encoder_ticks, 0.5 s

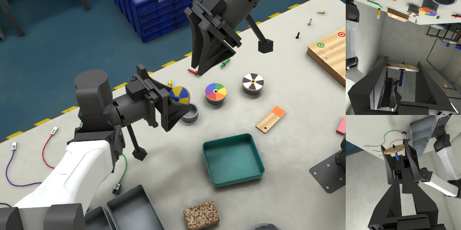R joints 28 2 85 62 42 -43, 319 -39 250, -4 82 -57, -99 2 10, 21. L joints 27 -6 137 -24 32 -9, 327 10 160, 8 -98 -16, 99 10 -11, 59. Camera -22 172 710, 50 -21 -84, -48 -87 -7
2371,2067,3010,2750,2525,1561,21,2350,1985,3602,1779,2415,1951,59

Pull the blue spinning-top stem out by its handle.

2395,2087,2993,2722,2507,1575,21,2315,1974,3659,1578,2335,2082,54
